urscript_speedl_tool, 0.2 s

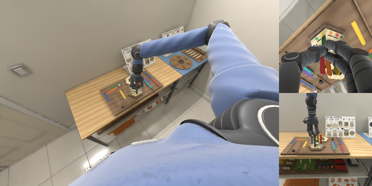R -29 717 559, -5 100 8, -99 -7 13, 0, tips 0 -10 176, 15 7 178, -15 8 178. Base. Head -20 55. Camera 885, 0 82 57, 100 0 0

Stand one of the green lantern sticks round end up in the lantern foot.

speedl(in_tool([-0.066, 0.059, -0.192, 0.00, 0.00, 0.00]), a=5)
rq_move(255)
set_thumb([0.000, 0.034, -0.016])
set_index([0.000, -0.025, -0.012])
set_middle([0.000, -0.028, -0.011])
set_base([0.000, 0.000, 0.00])
set_head([0.00, 0.00])
